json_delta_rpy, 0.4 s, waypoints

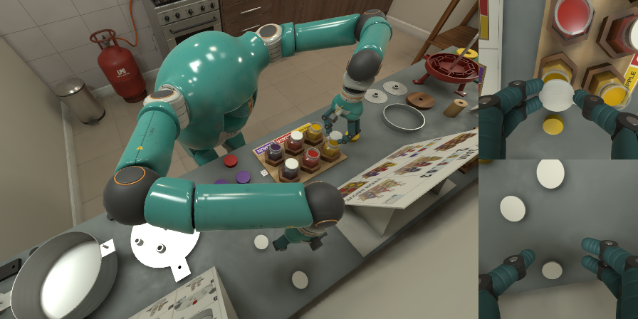R 555 -238 892, -1 0 -100, 46 89 -1, 52, tips 0 -35 145, 12 34 146, -12 35 147. L 462 120 919, 3 -1 -100, -99 14 -4, 32, tips 0 25 145, 12 -24 146, -12 -25 146. Base. Camera 571 -420 1464, -42 39 -82, 74 67 -6

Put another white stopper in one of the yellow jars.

{"right": {"position": {"x": 31.4, "y": -47.4, "z": -13.0}, "rotation": {"roll": -0.1, "pitch": -0.2, "yaw": -6.1}, "grip": 0.42, "thumb": {"thumb_x": 0.0, "thumb_y": 0.2, "thumb_z": 0.0}, "index": {"index_x": 0.0, "index_y": 0.6, "index_z": 0.0}, "middle": {"middle_x": 0.0, "middle_y": -0.1, "middle_z": 0.0}}, "left": {"position": {"x": -0.2, "y": 0.3, "z": 0.4}, "rotation": {"roll": 0.0, "pitch": 0.0, "yaw": -0.1}, "grip": 0.14, "thumb": {"thumb_x": 0.0, "thumb_y": -17.3, "thumb_z": -5.8}, "index": {"index_x": 0.0, "index_y": 13.1, "index_z": -4.0}, "middle": {"middle_x": 0.0, "middle_y": 13.0, "middle_z": -3.9}}, "base": {"forward": -0.2, "left": 0.0, "turn_left": 0.0}}
